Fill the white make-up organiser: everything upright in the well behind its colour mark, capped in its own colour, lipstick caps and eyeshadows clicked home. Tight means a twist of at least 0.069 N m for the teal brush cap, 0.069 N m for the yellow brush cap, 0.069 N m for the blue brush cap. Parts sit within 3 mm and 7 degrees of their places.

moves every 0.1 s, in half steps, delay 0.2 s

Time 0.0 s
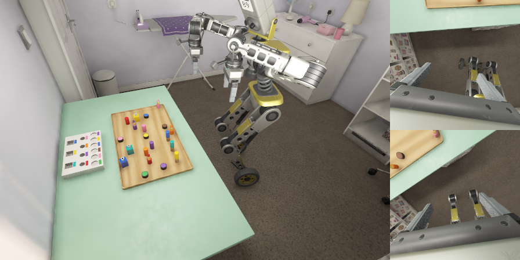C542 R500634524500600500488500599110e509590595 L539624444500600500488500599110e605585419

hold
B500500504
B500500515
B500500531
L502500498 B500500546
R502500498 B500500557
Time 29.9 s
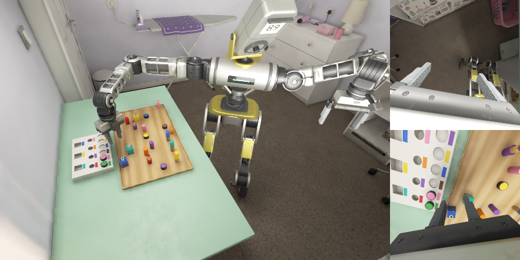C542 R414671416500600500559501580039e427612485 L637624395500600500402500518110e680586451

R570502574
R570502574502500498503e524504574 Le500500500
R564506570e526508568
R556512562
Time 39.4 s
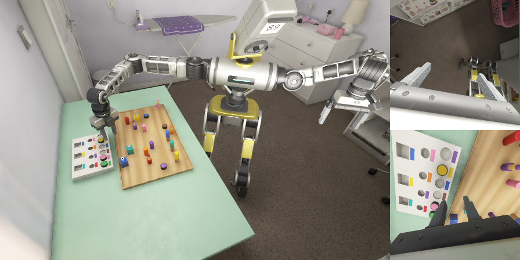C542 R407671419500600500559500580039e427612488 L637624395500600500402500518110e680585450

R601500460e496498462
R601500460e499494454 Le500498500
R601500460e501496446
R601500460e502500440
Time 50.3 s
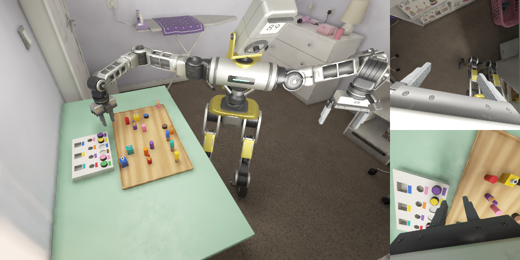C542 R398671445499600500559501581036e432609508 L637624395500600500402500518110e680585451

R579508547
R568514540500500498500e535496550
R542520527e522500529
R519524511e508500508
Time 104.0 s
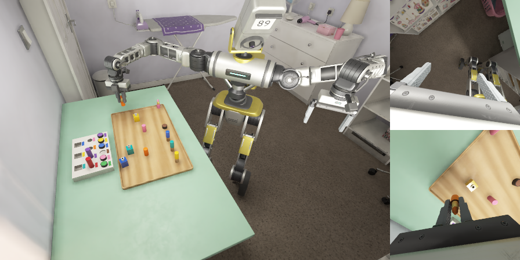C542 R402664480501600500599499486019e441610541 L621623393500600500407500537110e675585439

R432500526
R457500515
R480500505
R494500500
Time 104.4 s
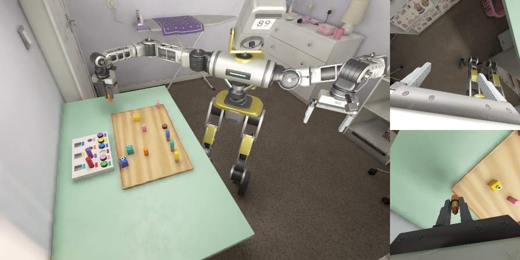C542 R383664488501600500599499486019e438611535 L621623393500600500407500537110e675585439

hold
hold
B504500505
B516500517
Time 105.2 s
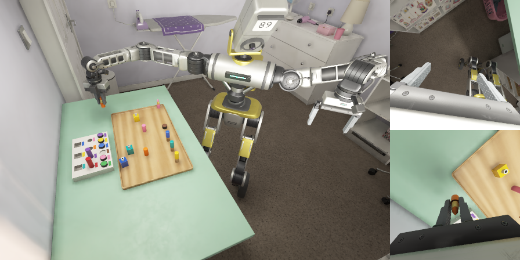C542 R378664468500600499600500493019e433611521 L625623389500600500405500531110e675585439

B545502549
B533501536
B517500518
hold
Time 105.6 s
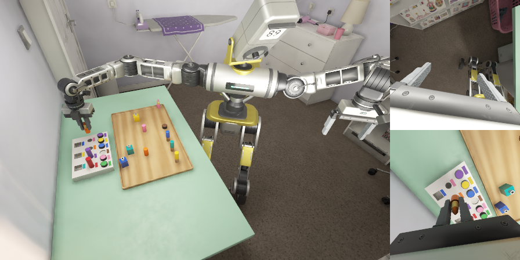C542 R378664419500600500600500509019e424611479 L634624380500600500401500516110e676586437

R500498508 L500498504
hold
hold
hold
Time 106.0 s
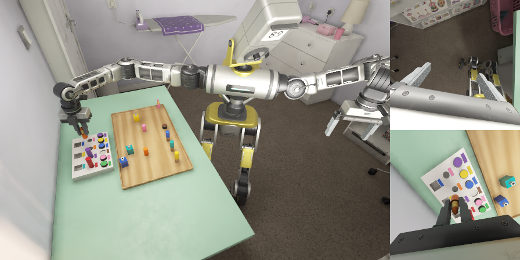C542 R378664415500600500599500510019e423611471 L635623379500600500401500514110e676586436

hold
R500514498
R500530498
R500552498
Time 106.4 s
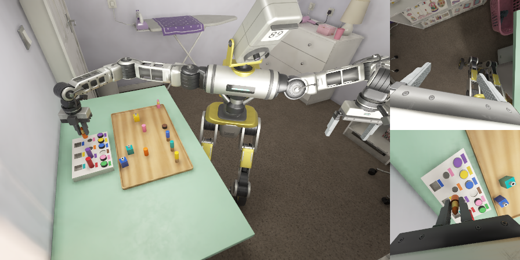C542 R378664415500600500599500510019e423611472 L635623379500600500401500514110e676586436

R500568500
R500560500
R500540500
R500520498
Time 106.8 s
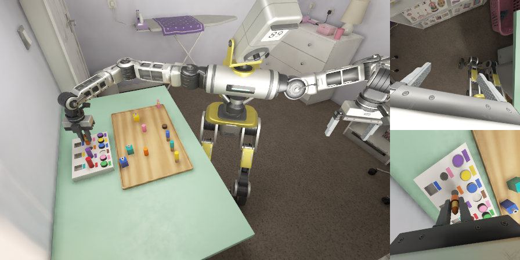C542 R378676415500600500599500510019e423611471 L635623379500600500401500514110e676586436

hold
R500500500
hold
hold
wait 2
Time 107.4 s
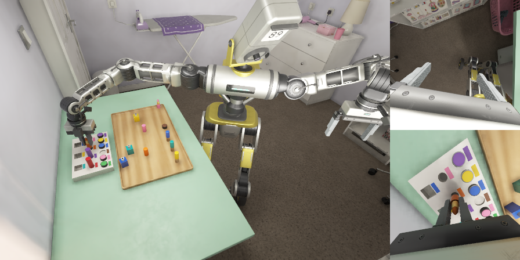C542 R378680414500600500599500510019e423611470 L635623379500600500401500514110e676586436

hold
hold
R500500502
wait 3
R500506502
R500512504
R500510502
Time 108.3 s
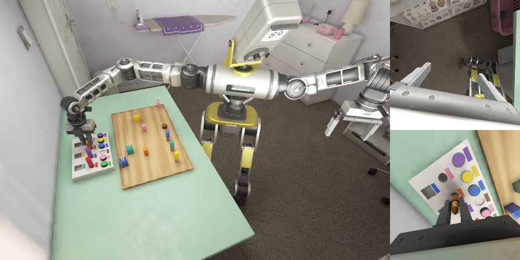C542 R378680415500600500599500510019e423611470 L635623379500600500401500514110e676586436

R500506500
R500508500
R500512500
R500510500
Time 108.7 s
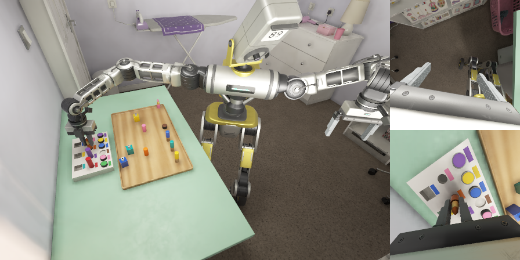C542 R378682415500600500599500510019e423611470 L635623379500600500401500514110e676586436

hold
hold
hold
R500508502
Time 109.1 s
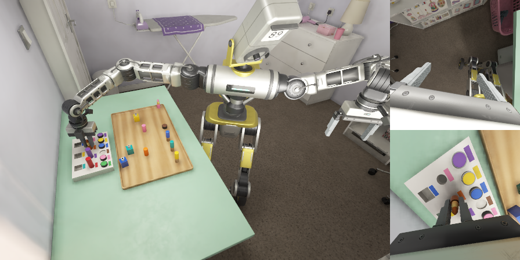C542 R378684415500600500599500510019e423611469 L635623379500600500401500514110e676586436

R500518502
R500518500
R498510500500500500510
hold
R500502500
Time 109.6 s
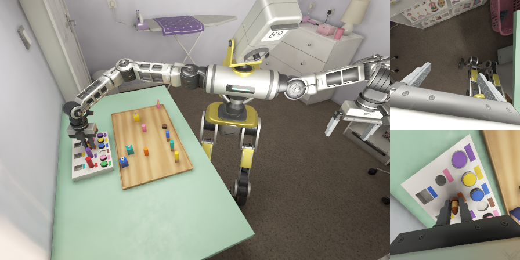C542 R378686415500600500599500510019e423612469 L635623379500600500401500514110e676586436

hold
hold
hold
R500484500
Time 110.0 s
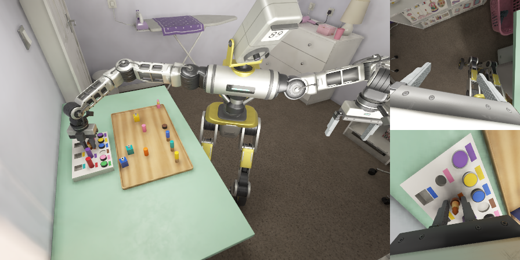C542 R378687415500600500599500510029e423612469 L635623379500600500401500514110e676586436

R500466500
R500440500
R510426501
R542438499
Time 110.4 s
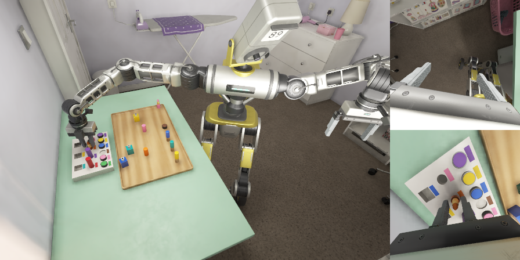C542 R378682415500600500599500510029e423611470 L635623379500600500401500514110e676586436

R578462499
R598484498e511496549
R606496498502500498503e512500541
R606500498
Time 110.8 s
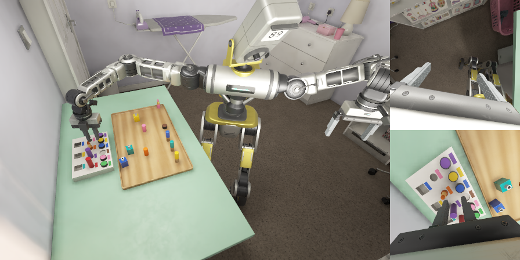C542 R390670415499600500599501511029e424609476 L635623379500600500401500514110e676585436

R606502498
R608502499
R608502497
R606502498
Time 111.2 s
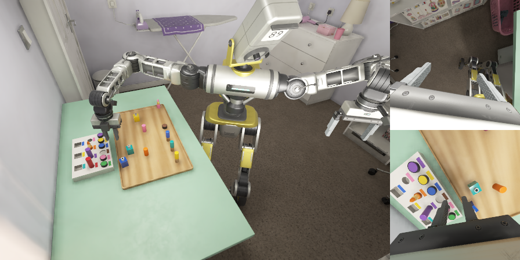C542 R412670414500600500599500511032e427608484 L635623379500600500401500514110e676585436

R604502498e498506498
R600506498500500498503
R588512497
R556520499
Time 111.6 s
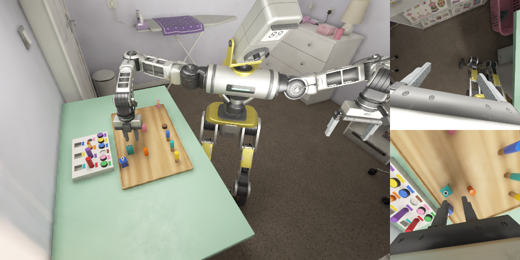C542 R435670413500600500599500510033e427608485 L635624379500600500401500514110e676585436

R526526500
R508518498
hold
R500500500
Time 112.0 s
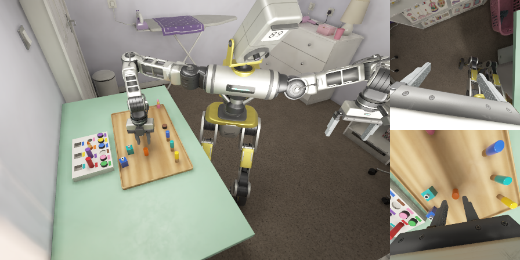C542 R445675413500600500599500510035e426608482 L635623379500600500401500514110e676585436

hold
R500502500
R500512500
R500526500500500502500
R500546500
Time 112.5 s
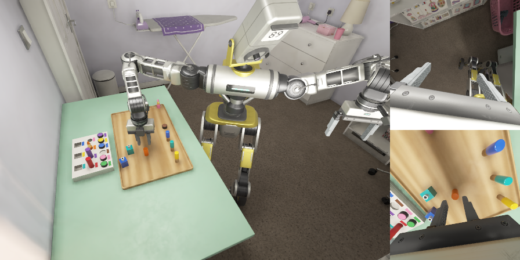C542 R445675413501600500599499510035e426609481 L635623379500600500401500514110e676585436

R500560500
R500552500
R500534500
R500516500
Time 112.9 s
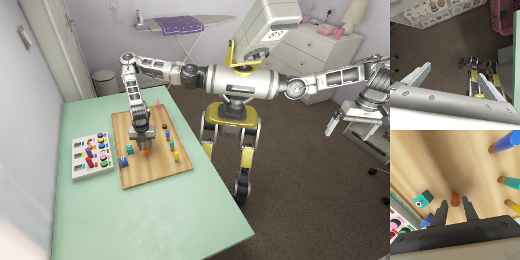C542 R445686413500600501599500511035e425609479 L635623379500600500401500514110e676586436

hold
hold
R500500500500500500465
hold
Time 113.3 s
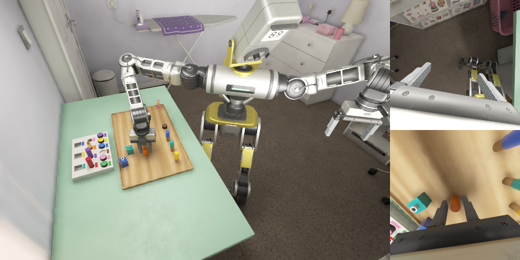C542 R445689413500600500599500510035e425609477 L635623379500600500401500514110e676586436

hold
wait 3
R500486500
R496468498
R484444499
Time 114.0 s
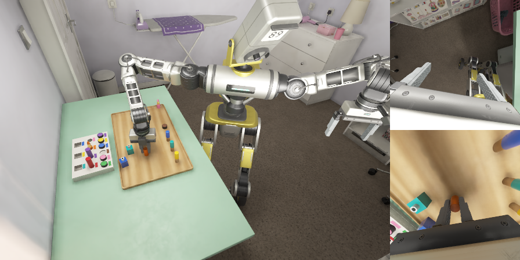C542 R445689413500600500599500510020e425609477 L635623379500600500401500514110e676586436

R470428500e508502533
R448426503e510504533
R430434502
R414448501
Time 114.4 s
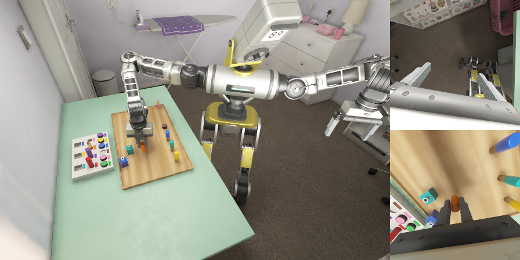C542 R442678413500600500599500510020e426608482 L635623379500600500401500514110e676585436

R406462502500500500500
R400476504
R398486504
R396494502
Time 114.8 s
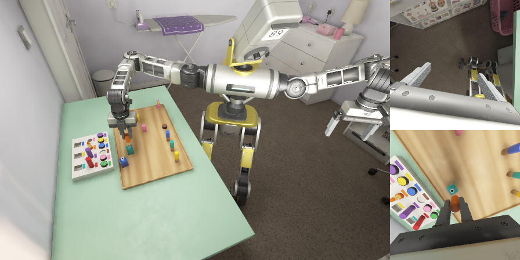C542 R425666414500600500599500510020e427608486 L635624379500600500401500514110e676585436

R396498500
R396500502e490508469
R396502502e488512463
R402506502
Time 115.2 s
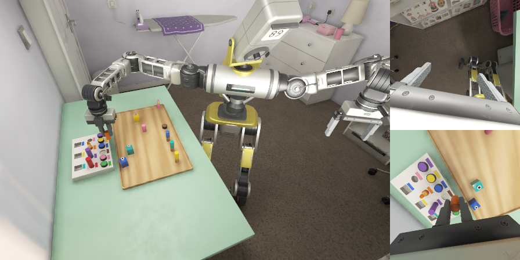C542 R402664414501600500599499510020e426608482 L635623379500600500401500514110e676585436

R414512501
R444522501
R474526498
R492518500
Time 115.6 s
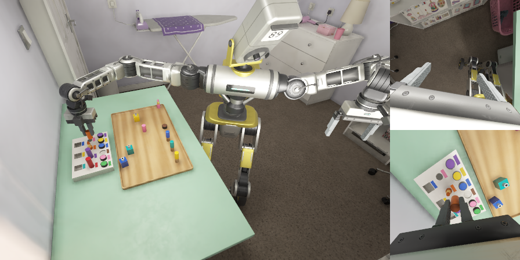C542 R382665415501600500599499510020e424610474 L635623379500600500401500514110e676586436

hold
hold
hold
hold
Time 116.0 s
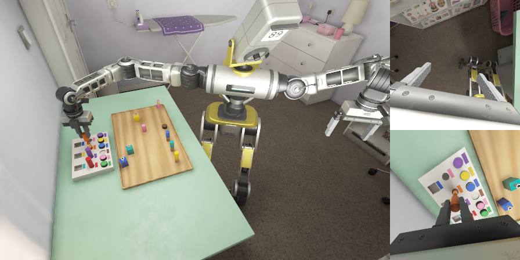C542 R378669415500600500599500511020e423610472 L635623379500600500401500514110e676586436

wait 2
R500506500
R500514500
R500518500
R500520500
R500522500
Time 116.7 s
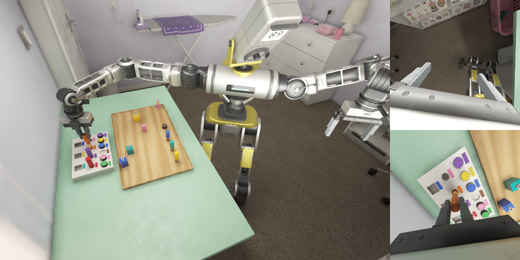C542 R378671415500600500599500510020e423610472 L635623379500600500401500514110e676586436

R500526500
R500528500
R500528500
R500522500
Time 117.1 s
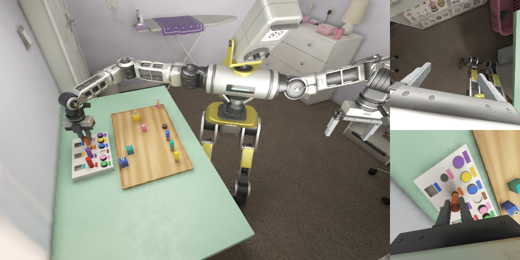C542 R378676415500600500599500510020e423611471 L635623379500600500401500514110e676586436

R500514500
R500506500
hold
R500502500
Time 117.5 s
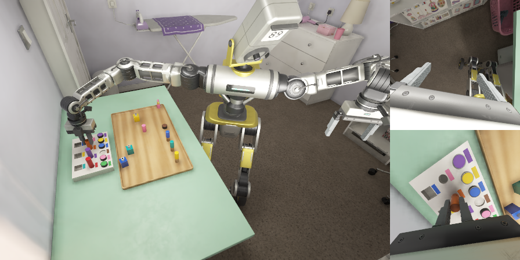C542 R378680415500600500599500510020e423611470 L635623379500600500401500514110e676586436

hold
R500504500
R500512500
R500522500
R500534500
R500542500
R500544500
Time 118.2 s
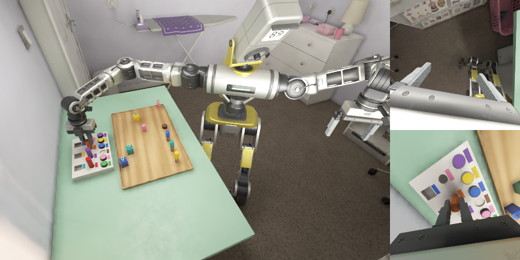C542 R378680415500600500599500510020e423611470 L636624379500600500401500514110e676585436

hold
hold
R500518500
R500498500
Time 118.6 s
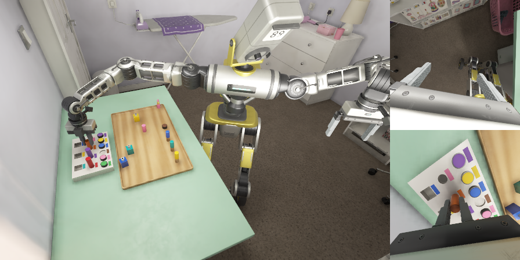C542 R378681415499600498600501510020e423611470 L636624379500600500401500514110e676586436

R500486502
R500478502
R500482502
hold
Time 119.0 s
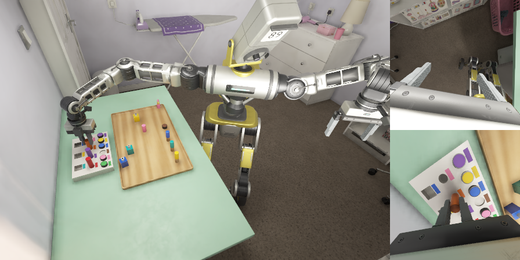C542 R378679415500600500599500511020e423611470 L635624379500600500401500514110e676586436

hold
hold
R500510500
R500518502
R500516500
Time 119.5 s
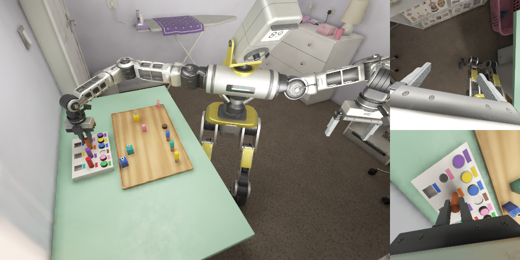C542 R378677415500600500599500511020e423611471 L635623379500600500401500514110e676585436

R500510500500500500510
R500506500500500500509
hold
R500500500
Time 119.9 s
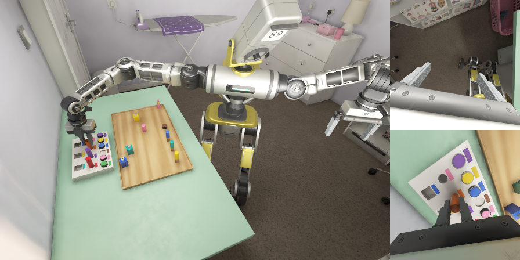C542 R378680415500600500599500510029e423611470 L635623379500600500401500514110e676585436

hold
hold
R500484500
R500464500
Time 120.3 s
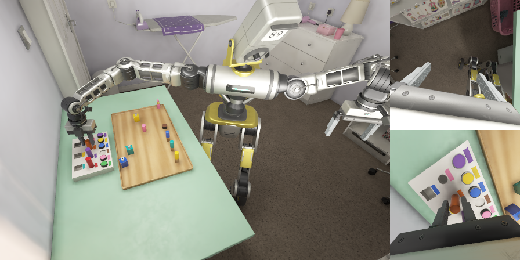C542 R378681415500600500599500510029e423611470 L635623379500600500401500514110e676585436

R504436500500498500500
R516422501500496500504
R554438501500488500500e506498536
R590468501500482500503e511498549
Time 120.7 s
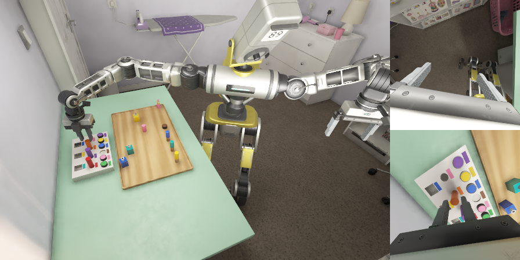C542 R379671415500600500599500511029e423610472 L635623379500600500401500514110e676585436

R608490503502478500500e513494547
R614500501502478498503e513494543
R616508501500478498500e512496533
R614514503500480498503e510496527
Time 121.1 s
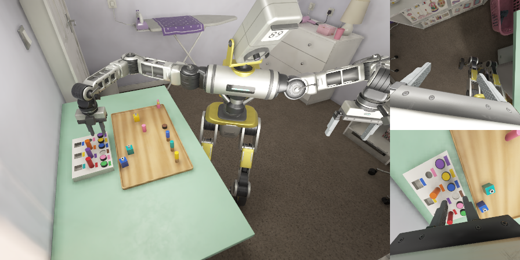C542 R398664415499600500597501525039e426609481 L635623379500600500401500514110e676585436

R602530502500480498500e507498518
R586544501500480498500
R554548499500486498500
R524540499500492498500
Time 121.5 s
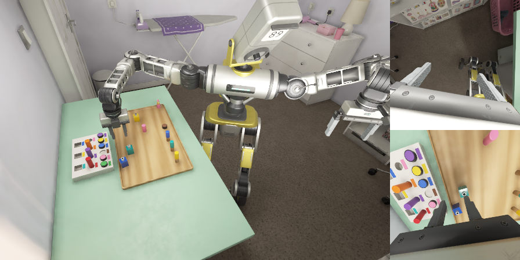C542 R420668415499600500592501539042e428608487 L635623379500600500401500514110e676585436

R508524500
hold
hold
hold
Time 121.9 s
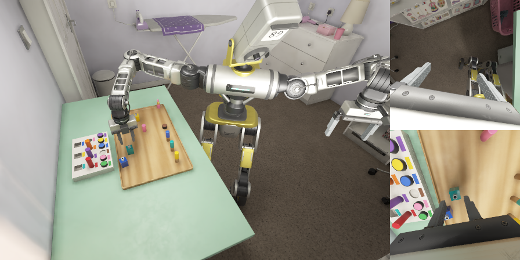C542 R425675416500600500590500544042e428608487 L635623379500600500401500514110e676585436

R498510500
R500526500
R500544498
R500556498
R500550500
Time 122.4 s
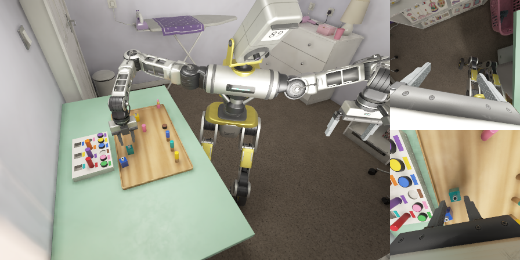C542 R425678416500600500590500544042e428608486 L635623379500600500401500514110e676585436

R500534502
R500516500
hold
R500500500
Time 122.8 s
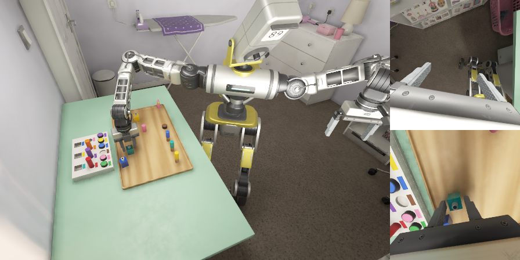C542 R425688416500600500590500544042e426608483 L635623379500600500401500514110e676585436

R500500502500500500460
R500500500500500500460
R500500500500500500471
hold
